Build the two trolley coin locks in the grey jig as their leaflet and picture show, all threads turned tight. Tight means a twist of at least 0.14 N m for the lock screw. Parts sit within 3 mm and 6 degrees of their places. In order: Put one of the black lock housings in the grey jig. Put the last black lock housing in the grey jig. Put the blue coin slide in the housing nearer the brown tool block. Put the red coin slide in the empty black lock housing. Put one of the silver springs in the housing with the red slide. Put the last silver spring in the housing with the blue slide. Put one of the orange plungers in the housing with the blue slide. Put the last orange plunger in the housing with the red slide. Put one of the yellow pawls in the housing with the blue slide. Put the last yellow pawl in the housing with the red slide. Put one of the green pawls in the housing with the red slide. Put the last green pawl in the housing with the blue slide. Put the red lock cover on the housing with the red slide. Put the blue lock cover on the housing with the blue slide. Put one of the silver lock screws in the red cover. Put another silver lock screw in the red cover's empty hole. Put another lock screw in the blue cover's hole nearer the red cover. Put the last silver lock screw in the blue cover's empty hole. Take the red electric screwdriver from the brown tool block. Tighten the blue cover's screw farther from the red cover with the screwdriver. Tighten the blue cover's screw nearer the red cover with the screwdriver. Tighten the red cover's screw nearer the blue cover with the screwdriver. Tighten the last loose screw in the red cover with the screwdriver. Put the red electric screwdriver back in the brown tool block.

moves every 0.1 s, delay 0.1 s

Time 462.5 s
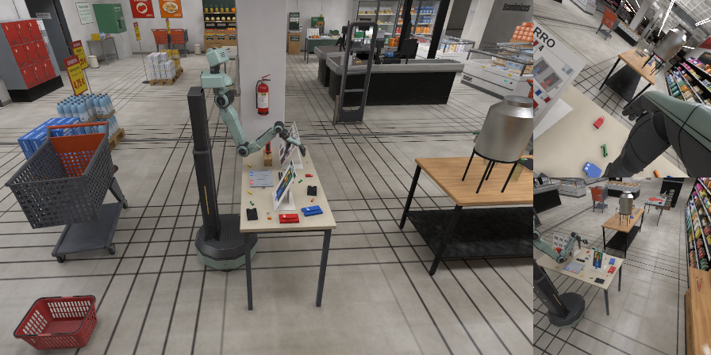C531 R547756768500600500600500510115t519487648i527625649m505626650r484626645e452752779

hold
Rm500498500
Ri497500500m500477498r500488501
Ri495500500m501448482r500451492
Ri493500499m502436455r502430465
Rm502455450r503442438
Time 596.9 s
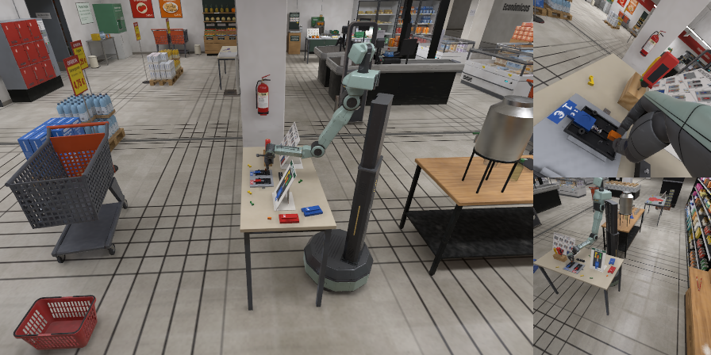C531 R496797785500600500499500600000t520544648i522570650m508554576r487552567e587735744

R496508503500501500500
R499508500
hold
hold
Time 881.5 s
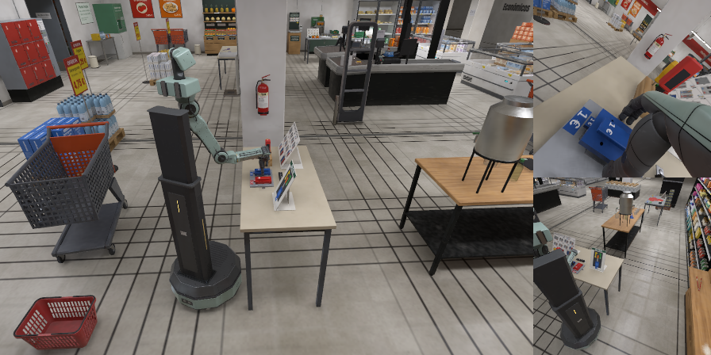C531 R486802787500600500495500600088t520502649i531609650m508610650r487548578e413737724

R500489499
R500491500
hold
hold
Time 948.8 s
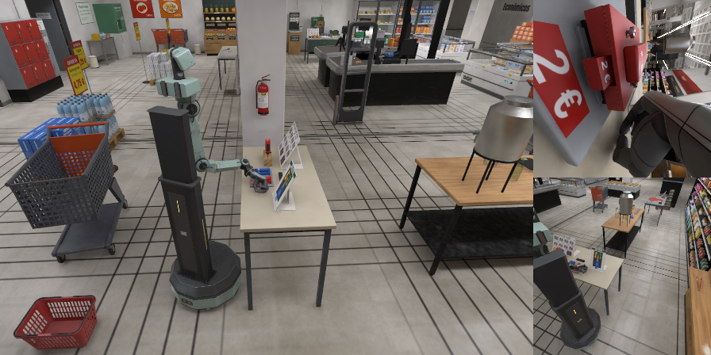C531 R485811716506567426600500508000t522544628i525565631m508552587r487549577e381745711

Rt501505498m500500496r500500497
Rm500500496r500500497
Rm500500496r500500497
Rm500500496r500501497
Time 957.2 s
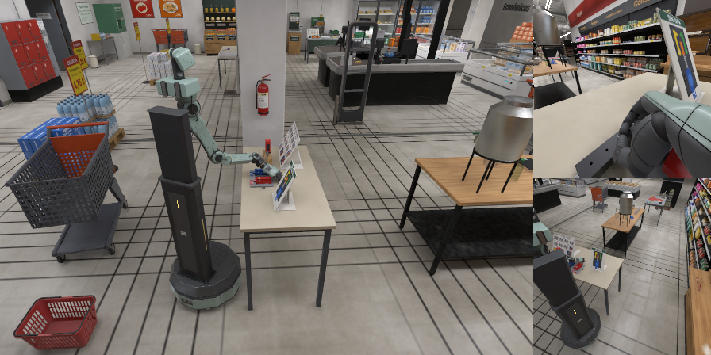C531 R523807767555579528555491417000t522544629i525565632m508553581r486550572e405739728

R500500500i501498498m500500501r500500501
Rt500501500i500499500
Rt500499500i500501500m500500499r500500499
Rm500500499r500500499
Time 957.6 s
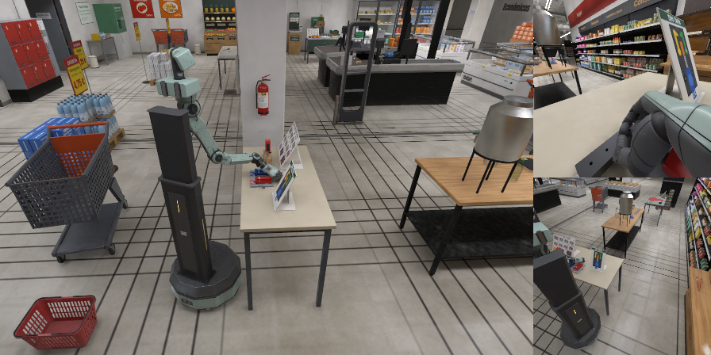C531 R523807767555579528555491417000t522544629i525565632m508553581r486550572e405739728

Rt500498500i500502500
Rt500496500i499506500m500500503r500499504
Rt500493500i499509499r500499506
Rt500495500i499507499m500500507r500499506
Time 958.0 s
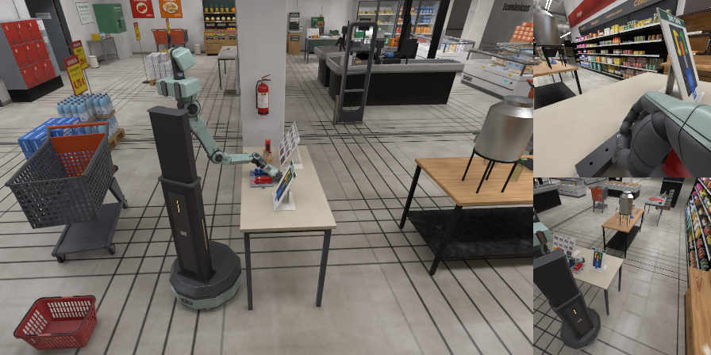C531 R523807767555578528555492417003t522539629i524571631m508553583r486549575e405739728

Rt500498500m499499506r500499504
Rt500501500
Rm500500502
R500498500r500500501
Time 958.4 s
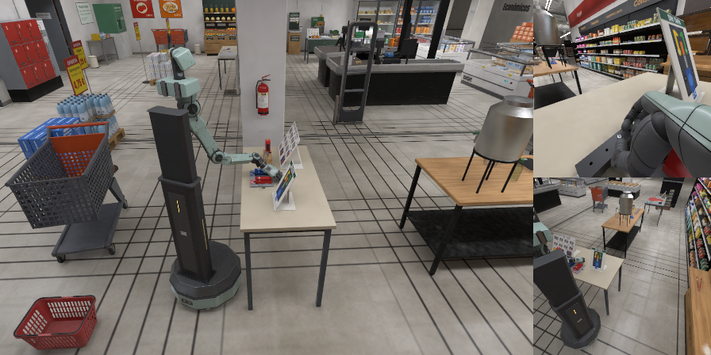C531 R523807767555578528555492417006t522538629i524575631m508552589r486548579e405739728

R500496500
R500493500
R499490500
R500488500
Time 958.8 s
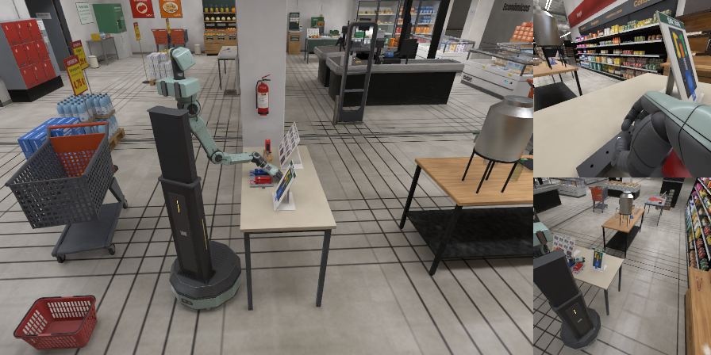C531 R523805767555579528555492417006t522538629i524575631m508552589r486548580e405739728

R500490500
R500494500500498501500
R500497500499496502500
R501498500498494504500
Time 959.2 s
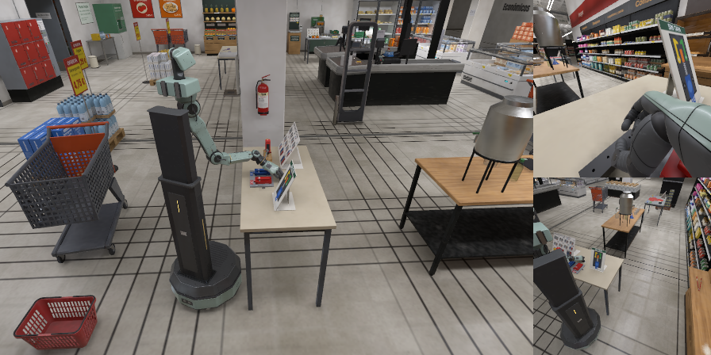C531 R523801767554579529557492418006t522538629i524575631m508552589r486548580e403740727

R502498500497492505500
R502497499496489507500
R502497499494487508500
R502497499494487508500
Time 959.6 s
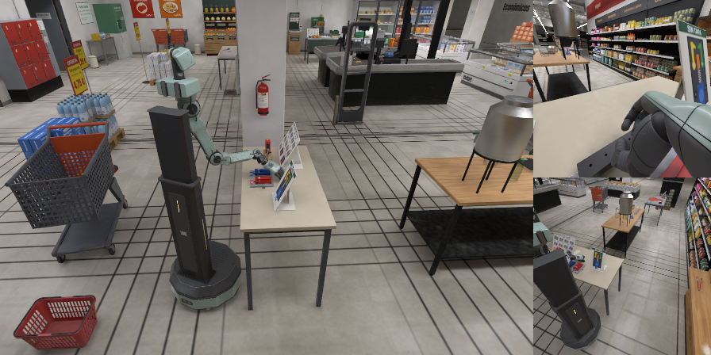C531 R523801767542585531568493427006t522538629i524575631m508552589r486548580e403740725

R503497500493486508500
R502497500492486507500
R502498499492486507500
R502499499492486507500
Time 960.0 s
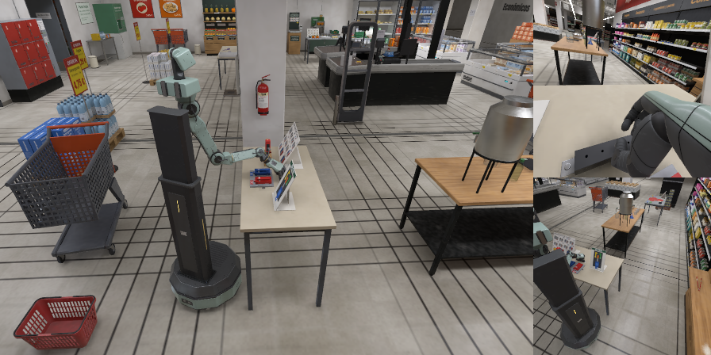C531 R523800766525593528583494444006t522538629i524575631m508552589r486548580e406740724

R502499499492486507500
R502499499491486506500
R502499499491486505500
R501499499491487505500
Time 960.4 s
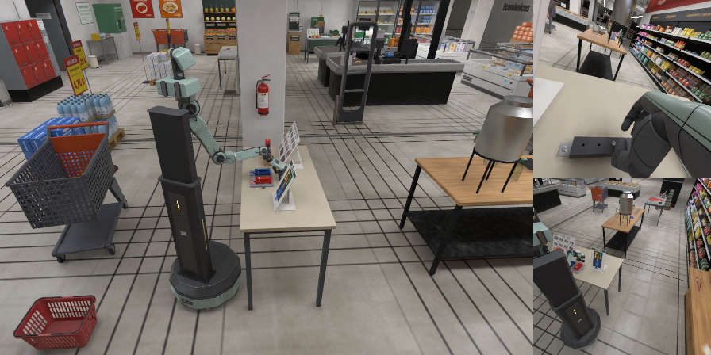C531 R524800765509598518594497466006t522538629i524575631m508552589r486548580e411738725

R501499500492488504500
R501500500493489503500
R500500500493491503500
R500499500494492502500
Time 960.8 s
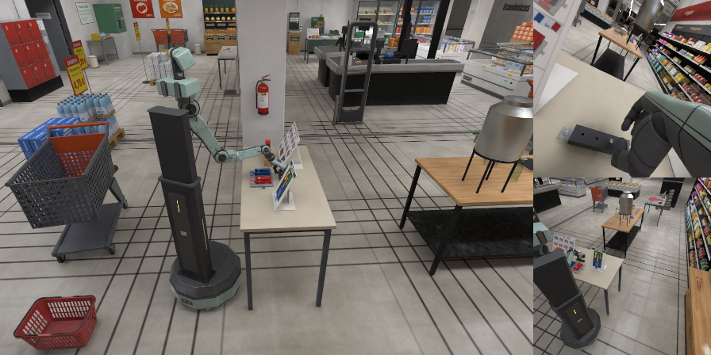C531 R524800765502600507598499483006t522538629i524575631m508552589r486548580e414736726

R501499500495493501500
R500501500496495501500
R500502500497496501500
R500504500
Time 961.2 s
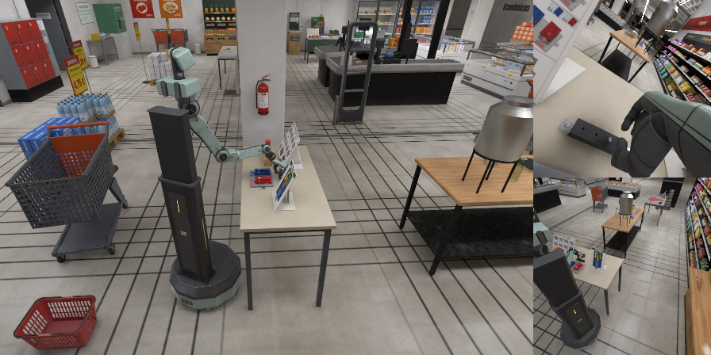C531 R524800765500600500600500491006t522538629i524575631m508552589r486548580e415735727

R500505500
R500504500
hold
hold
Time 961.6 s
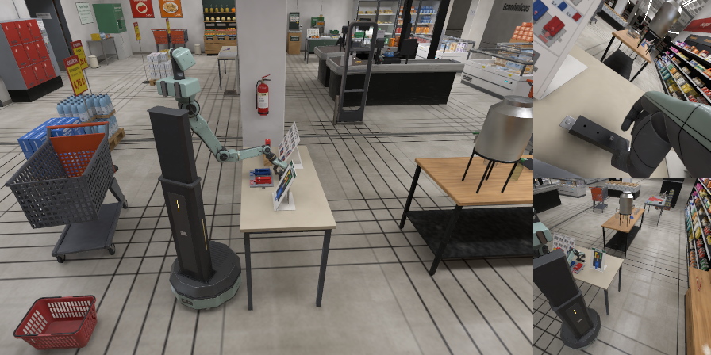C531 R524802765500600500600500492006t522538629i524575631m508552589r486548580e416735727

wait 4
R500502504
R500506508
R500510507
R500512503
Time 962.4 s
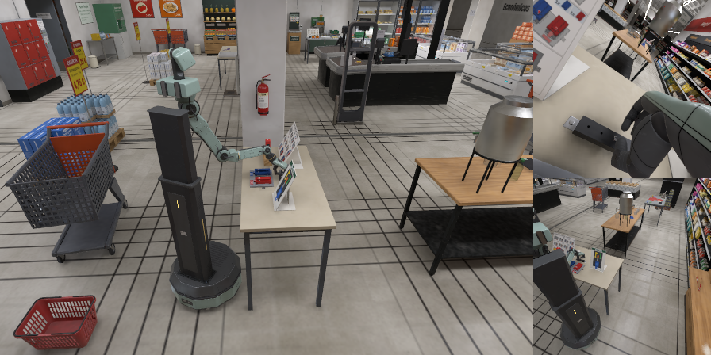C531 R524804767500600500600500492006t522538629i524575631m508552589r486548580e417735728

R500510500
R500506499
R500503499
hold
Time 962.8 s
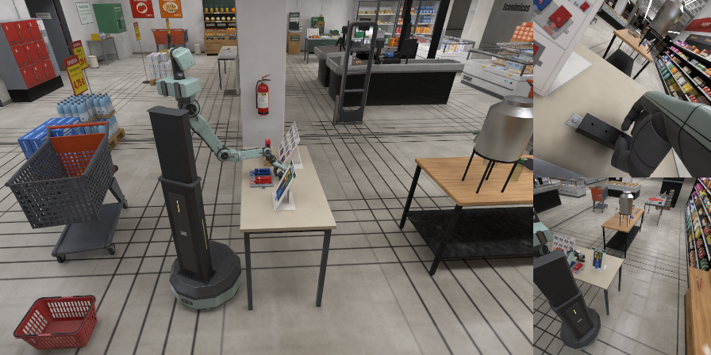C531 R524808767500600500600500492006t522538629i524575631m508552589r486548580e417734728

hold
Rt500501500i500498500
Rt501504500i501495500
hold
Rt500504500i500495500
